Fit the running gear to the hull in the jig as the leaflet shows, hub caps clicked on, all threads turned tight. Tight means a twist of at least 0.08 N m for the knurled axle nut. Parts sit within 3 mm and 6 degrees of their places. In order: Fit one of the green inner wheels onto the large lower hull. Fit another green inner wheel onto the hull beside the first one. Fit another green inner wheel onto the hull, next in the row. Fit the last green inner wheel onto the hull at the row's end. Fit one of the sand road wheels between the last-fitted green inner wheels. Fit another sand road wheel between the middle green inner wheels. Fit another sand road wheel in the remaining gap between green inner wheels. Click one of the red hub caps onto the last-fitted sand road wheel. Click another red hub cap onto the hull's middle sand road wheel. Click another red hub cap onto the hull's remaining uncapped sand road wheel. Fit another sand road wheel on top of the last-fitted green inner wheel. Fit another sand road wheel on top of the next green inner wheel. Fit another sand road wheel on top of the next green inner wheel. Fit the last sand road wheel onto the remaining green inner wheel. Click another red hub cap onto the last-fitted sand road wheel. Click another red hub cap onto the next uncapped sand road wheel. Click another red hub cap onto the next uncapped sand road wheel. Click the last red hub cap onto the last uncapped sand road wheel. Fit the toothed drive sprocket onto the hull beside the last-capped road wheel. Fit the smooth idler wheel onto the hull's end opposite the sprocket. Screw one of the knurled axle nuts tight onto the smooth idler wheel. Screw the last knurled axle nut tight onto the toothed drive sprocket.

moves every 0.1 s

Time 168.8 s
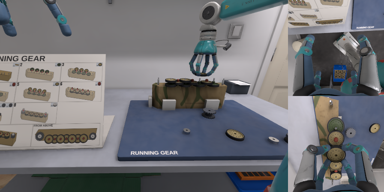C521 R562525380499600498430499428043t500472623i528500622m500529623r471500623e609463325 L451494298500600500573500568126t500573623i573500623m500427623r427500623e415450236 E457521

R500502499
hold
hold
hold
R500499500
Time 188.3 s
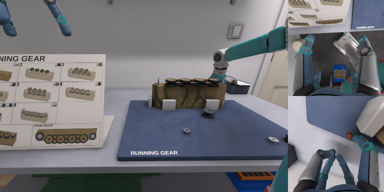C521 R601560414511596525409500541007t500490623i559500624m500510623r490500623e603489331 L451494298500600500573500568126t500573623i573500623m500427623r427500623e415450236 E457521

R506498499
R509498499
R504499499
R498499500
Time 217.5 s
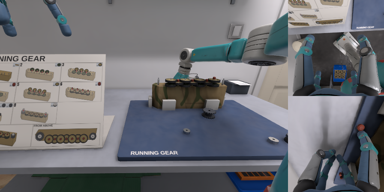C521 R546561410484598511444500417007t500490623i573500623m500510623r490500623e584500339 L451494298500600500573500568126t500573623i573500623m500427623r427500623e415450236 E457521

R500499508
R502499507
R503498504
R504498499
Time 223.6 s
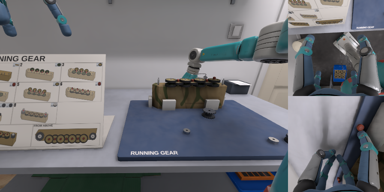C521 R557561410484598511444500417007t500490623i573500623m500510623r490500623e591498337 L451494298500600500573500568126t500573623i573500623m500427623r427500623e415450236 E457521

hold
hold
R500498500
hold
R500499503
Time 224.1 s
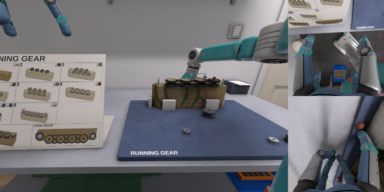C521 R556561410484598511444500417007t500490623i573500623m500510623r490500623e590498337 L451494297500600500573500568126t500573623i573500623m500427623r427500623e415450236 E457521

R501499507
R501499507
R502498506
R504498503
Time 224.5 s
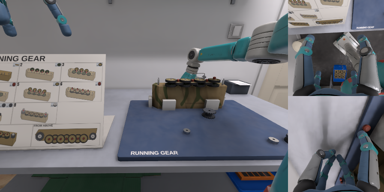C520 R559559414484598511442500418007t500490623i573500623m500510623r490500623e588496339 L451492300500600500574500567126t500573623i573500623m500427623r427500623e414448239 E457521

R504498500
R507499497
R508499496
R503498498
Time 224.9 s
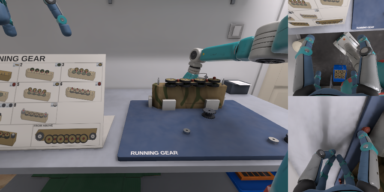C521 R559561412484598511444500417007t500490623i573500623m500510623r490500623e588498338 L451494298500600500573500568126t500573623i573500623m500427623r427500623e415450236 E457521

R498498500
hold
R499499500
hold
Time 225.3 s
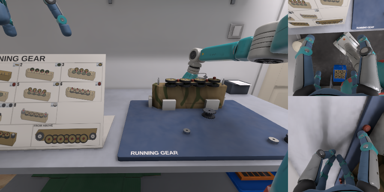C520 R561559414484598511442500418007t500490623i573500623m500510623r490500623e589496338 L451492300500600500574500567126t500573623i573500623m500427623r427500623e414448239 E457521

hold
R500498498
R500499496
R502499497
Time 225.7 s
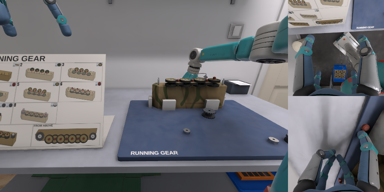C520 R561559413484598511443500418007t500490623i573500623m500510623r490500623e590496338 L451492300500600500574500567126t500573623i573500623m500427623r427500623e414448239 E457521

R504499498
R507498499
R509498499
R504498499
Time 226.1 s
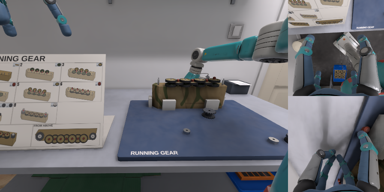C521 R561561412483598511444500417007t500490623i573500623m500510623r490500623e590498337 L451494297500600500573500568126t500573623i573500623m500427623r427500623e415450236 E457521

R499499499
R497499500
R499499500
hold
hold
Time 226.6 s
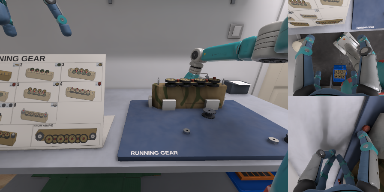C520 R563559413484598511443500418007t500490623i573500623m500510623r490500623e591496338 L451492300500600500574500567126t500573623i573500623m500427623r427500623e414448239 E457521

R500498496
R500498493
R502499495
R503499498
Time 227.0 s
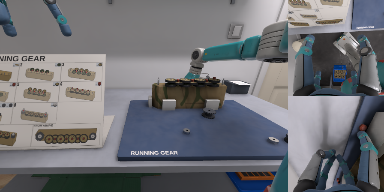C521 R560561410484598511444500417007t500490623i573500623m500510623r490500623e592497336 L451494297500600500573500568126t500573623i573500623m500427623r427500623e415450236 E457521

R504499500
R506498501
R507498500
R507499500
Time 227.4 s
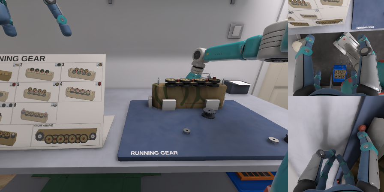C521 R562561410484598511444500417007t500490623i573500623m500510623r490500623e593497336 L451494298500600500573500568126t500573623i573500623m500427623r427500623e415450236 E457521

R502499500
R497498499
hold
R499499499
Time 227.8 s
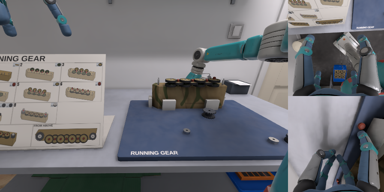C521 R562561410484598511444500417007t500490623i573500623m500510623r490500623e593497336 L451494297500600500573500568126t500573623i573500623m500427623r427500623e415450236 E457521

hold
hold
R500498502
R501498505500499500500
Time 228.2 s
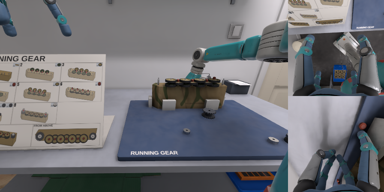C521 R562561411484598511444500417007t500490623i573500623m500510623r490500623e592497336 L451494298500600500573500568126t500573623i573500623m500427623r427500623e415450236 E457521

R502499506
R502499505
R503499502
R504498500
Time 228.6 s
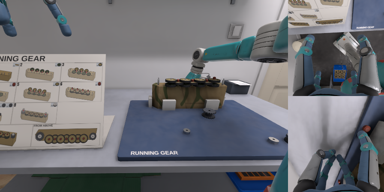C520 R565559414484598511443500418007t500490623i573500623m500510623r490500623e590496338 L451492300500600500574500567126t500573623i573500623m500427623r427500623e414448239 E457521

R507498498
R508498497
R503499498
R498499500
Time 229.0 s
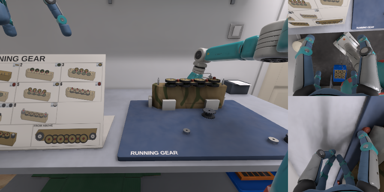C521 R565561412483598511444500417007t500490623i573500623m500510623r490500623e591497337 L451494297500600500573500568126t500573623i573500623m500427623r427500623e415450236 E457521

hold
hold
hold
R500498496
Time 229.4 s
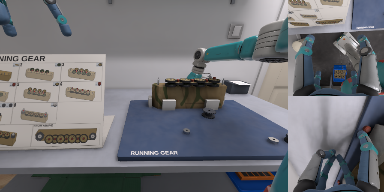C521 R564561412484598511444500417007t500490623i573500623m500510623r490500623e590498337 L451494298500600500573500568126t500573623i573500623m500427623r427500623e415450236 E457521

R499498492
R501499494
R503499498
R507498500
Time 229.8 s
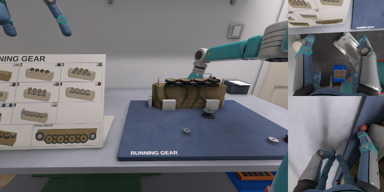C521 R565561411484598511444500417007t500490623i573500623m500510623r490500623e593497336 L451494298500600500573500568126t500573623i573500623m500427623r427500623e415450236 E457521

R509498501
R505499500
R498499499
hold
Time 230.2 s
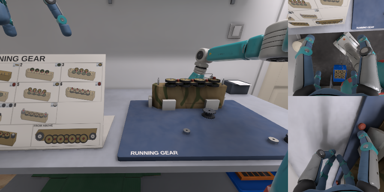C521 R566561411483598511444500417007t500490623i573500623m500510623r490500623e593497335 L451494298500600500573500568126t500573623i573500623m500427623r427500623e415450236 E457521

hold
hold
R501498503
R501498507501501500500
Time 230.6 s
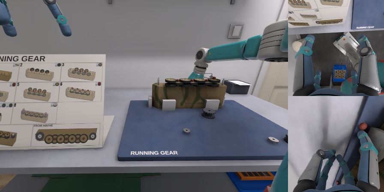C521 R566561412483598511444500417007t500490623i573500623m500510623r490500623e592497336 L451494298500600500573500568126t500573623i573500623m500427623r427500623e415450236 E457521

R502499507
R504499505500500500500
R504498502
R504498500
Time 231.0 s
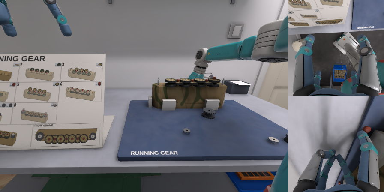C521 R567561414483598511444500417007t500490623i573500623m500510623r490500623e590497337 L451494298500600500573500568126t500573623i573500623m500427623r427500623e415450236 E457521

R506498497
R508499496
R504499498
R498499500
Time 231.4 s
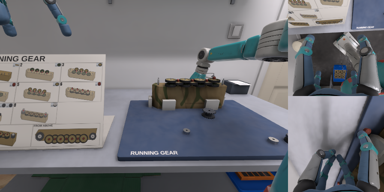C521 R569561413484598511444500417007t500490623i573500623m500510623r490500623e591497336 L451494298500600500573500568126t500573623i573500623m500427623r427500623e414450236 E457521

hold
hold
hold
R499498498
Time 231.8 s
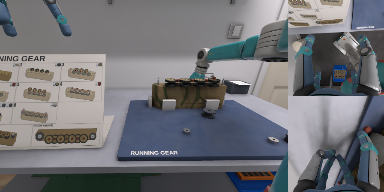C521 R568561413484598511444500417007t500490623i573500623m500510623r490500623e591497337 L451494298500600500573500568126t500573623i573500623m500427623r427500623e415450236 E457521

R497498495
R498499494
R500499494
R502498496
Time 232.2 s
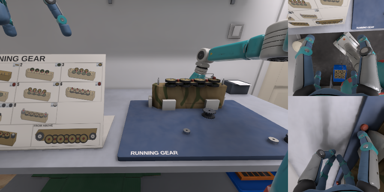C521 R568561411484598511444500417007t500490623i573500623m500510623r490500623e594497335 L451494298500600500573500568126t500573623i573500623m500427623r427500623e415450236 E457521

R504498499
R507499500
R509499500
R505498500
